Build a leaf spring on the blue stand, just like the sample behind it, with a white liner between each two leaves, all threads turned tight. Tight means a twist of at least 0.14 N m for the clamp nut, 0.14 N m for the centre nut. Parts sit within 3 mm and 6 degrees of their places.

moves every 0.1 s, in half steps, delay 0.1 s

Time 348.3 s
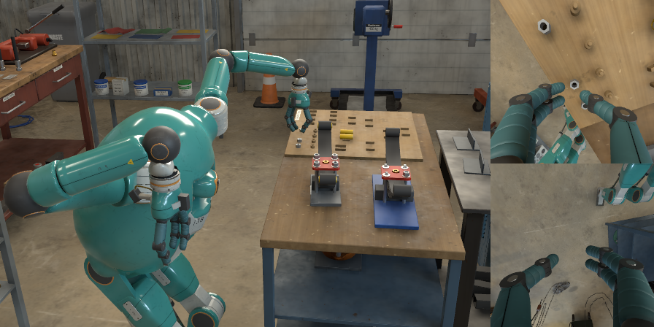C525 R458668504500600500530500596040t500471645i512528646m488528646e388636508 L546708778500600499578500437022t500520645i512481646m488481647e475637760

hold
hold
L504518496502500500500
L507534493502502498500
L507540495
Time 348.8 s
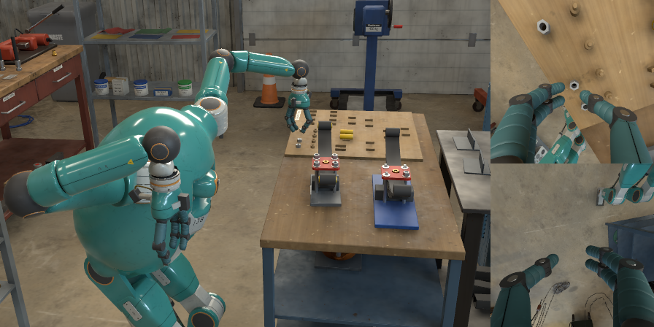C525 R458668504500600500530500596040t500471645i512528646m488528646e389636508 L546710777500600500578500437022t500520645i512481646m488481647e476637760

L502536498
L500528500
L500518500
L500508500
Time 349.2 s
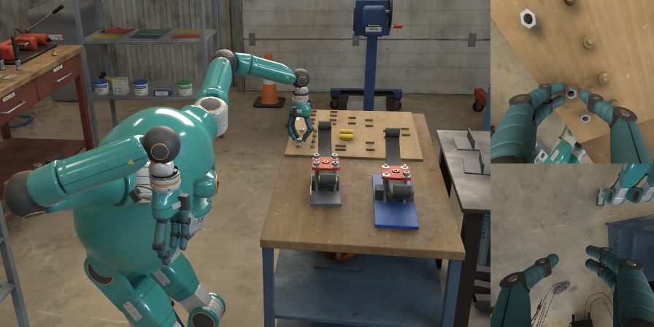C525 R458668504500600500530500596040t500471645i512528646m488528646e389636508 L547718777500600500577500436022t500520645i512481646m488481647e478638760

hold
Lm500499500
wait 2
Lt500496500i500504500m500505500
hold
Lt500496500i500504500
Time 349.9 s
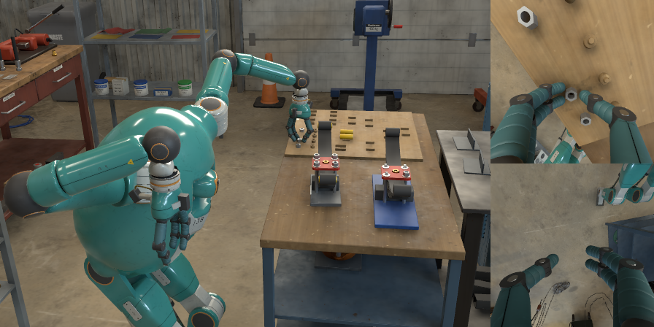C525 R458668504500600500530500596040t500471645i512528646m488528646e389636508 L547718777500600500577500436019t500518645i512483646m488482647e478638760

L502502498t500496500i500504500m500506499
Lt500496501i500504501m500506500
Lt500496501i500504501
Lt500501500i500505500m500501500
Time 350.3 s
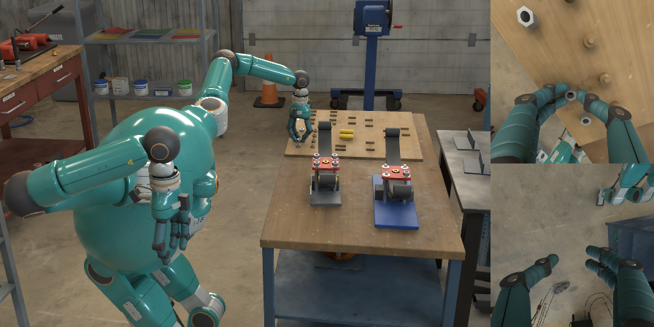C525 R458668504500600500530500596040t500471645i512528646m488528646e389636508 L547718777500600500577500436011t500514646i512487647m488486647e478638760

Li500507499m500500499
Li500507499
Li500507500
Lt500497499i500504498m500503499
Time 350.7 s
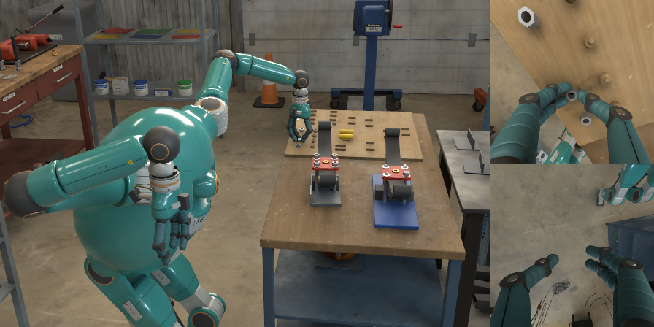C525 R458668504500600500530500596040t500471645i512528646m488528646e389636508 L547718777500600501577500436011t500516646i512490648m488486647e478638760

Lt500491497i500507497m500507498
Lt500487495i500510495m500510497
Lt500487494m500510496
Lt500487495i500510496
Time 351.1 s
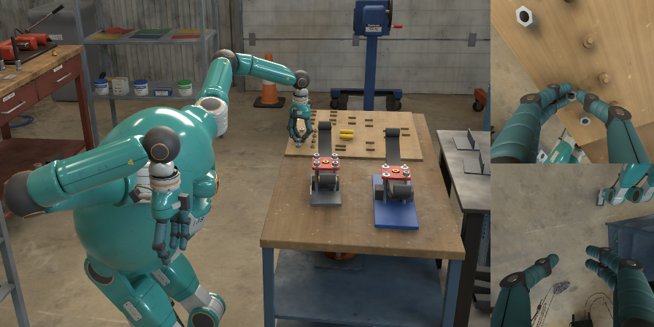C525 R458668504500600500530500596040t500471645i512528646m488528646e388636508 L547719776500600500577500436007t500514645i512492647m488488646e478638760

hold
hold
L500476500
L500448500e486498500
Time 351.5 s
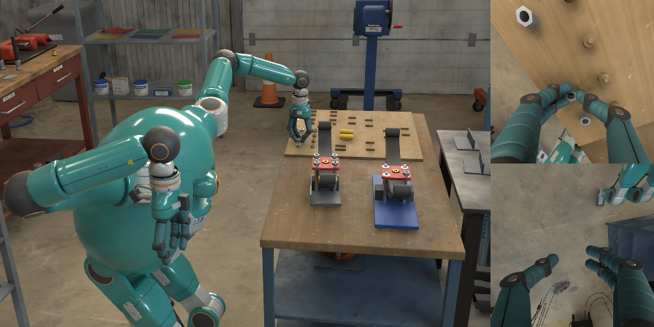C525 R458668504500600500530500596040t500471645i512528646m488528646e388636508 L547718776500600500577500436006t500513645i512492647m488488646e478638760

L500426500e484498500
L500414500e488496501
L500410500e494494499
L502410498e500492498
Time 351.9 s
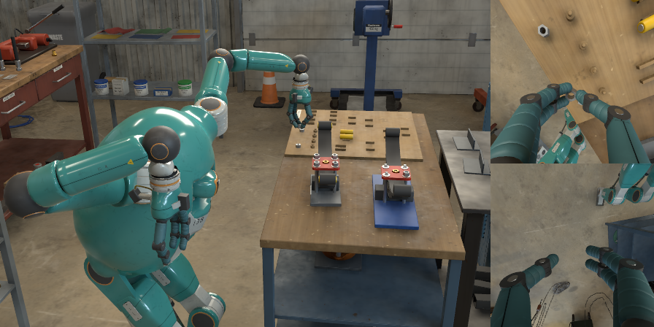C525 R458667504500600500530500596040t500471645i512528646m488528646e389636508 L547701777501600501577500436006t500513645i512492647m488488646e475637760

L502412498e506492497
L502412498e510492497
L500420500e514494498
L502428500
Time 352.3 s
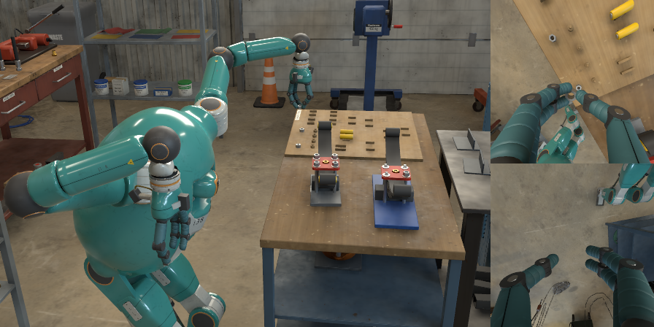C525 R458668504500600500530500596040t500471645i512528646m488528646e389636508 L547682776501600501577500436006t500513645i512492647m488488646e475635760

L502446498
L500466498
L500482500
hold
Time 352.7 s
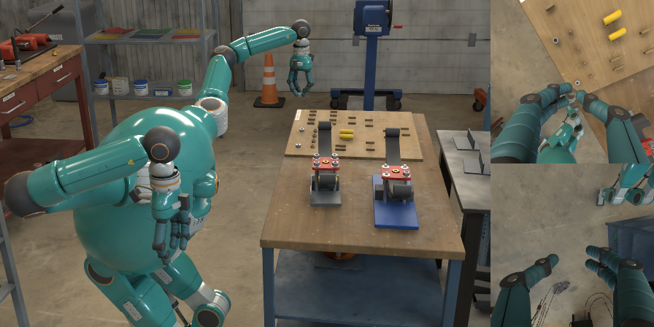C525 R458668504500600500530500596040t500471645i512528646m488528646e389636508 L547671776501600501577500436006t500513645i512492647m488488646e478634759

hold
hold
B500498497
B502491490
B503483481
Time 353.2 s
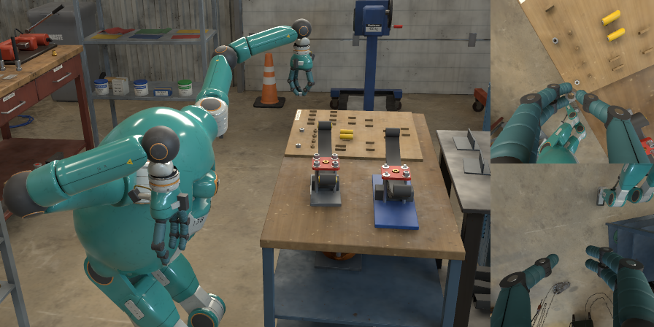C525 R457667504500600500530500595040t500471645i512528646m488528646e388636508 L548671775500600501576500436006t500513645i512492647m488488646e478634758

B504476474
B505473471
B505473471
B504478476
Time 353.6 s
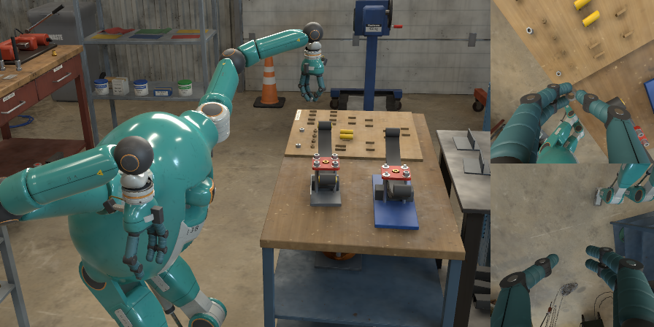C525 R445668491500600500538500593040t500471645i512528646m488528646e378636502 L557671755501600501571500430006t500513645i512492647m488488646e486634745

B503486484
B501494494
hold
hold
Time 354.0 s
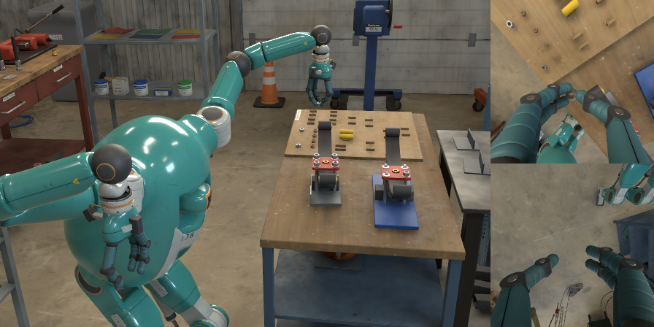C525 R439668485500600500541500591040t500471645i512528646m488528646e370636498 L561671744501600501568500427006t500513645i512492647m488488646e490634735

Li500509496m500510496
hold
hold
hold
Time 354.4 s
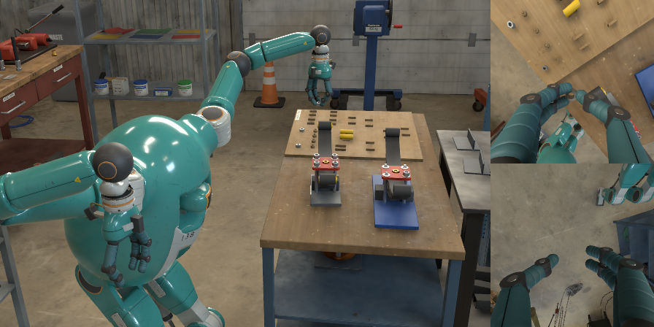C525 R439668485500600500541500591040t500471645i512528646m488528646e370636498 L561671745501600501568500427006t500513645i512492647m488488646e490634736

L502498498500496500500
L508492484500480500500
L518486466500460500500t500490496i500507497m500509497
L529488444500438500500t500492497i500505498m500507498
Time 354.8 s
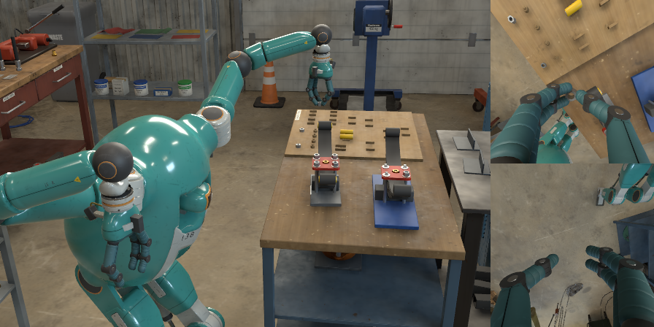C525 R439668485500600500541500591040t500471645i512528646m488528646e370636498 L562670742501600501576500435006t500513645i512492647m488488646e491634735

L539494426500422500500t500491496i500506498m500508497
L545500416500412500500t500490495i500507497m500509496
L547504412500406500500t500488495i500509497m500510496
L545508410500404498500i500509496m500511495
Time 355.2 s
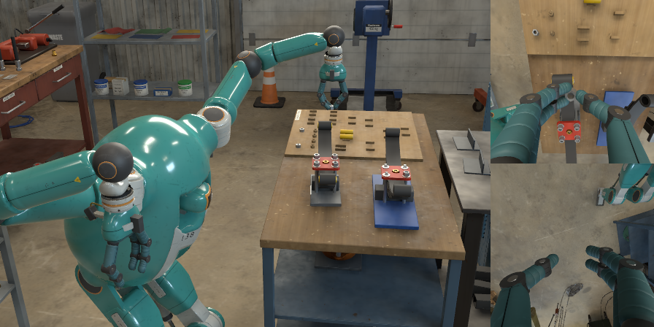C525 R439668485500600500541500591040t500471645i512528646m488528646e370636498 L571668726500600501599500488006t500513645i512491647m488488646e499633732

L545510410500404498500
L545512410500404500500
L547512412500402500500
L547516412500402498500
